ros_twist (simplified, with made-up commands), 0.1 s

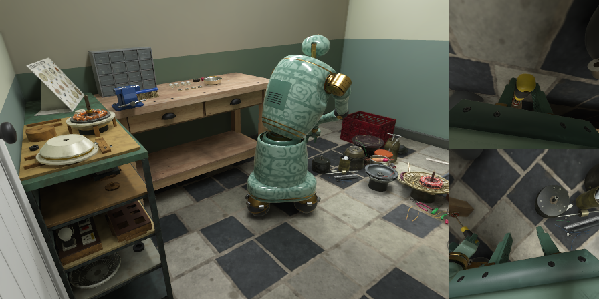R 483 158 320, 16 26 -95, 85 -53 0, 51. L 265 291 147, -4 42 -91, -100 0 5, 32. Base. Camera -1197 -1228 1237, 48 77 -42, 84 -54 -5

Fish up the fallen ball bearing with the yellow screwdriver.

right_twist: {linear: {x: 0.000, y: 0.000, z: 0.000}, angular: {x: 0.00, y: 0.00, z: 0.00}}
right_gripper: {position: 0.051}
left_twist: {linear: {x: 0.004, y: -0.001, z: 0.014}, angular: {x: 0.04, y: 0.02, z: 0.00}}
left_gripper: {position: 0.023}
cmd_vel: {linear: {x: 0.000, y: 0.000}, angular: {z: 0.00}}
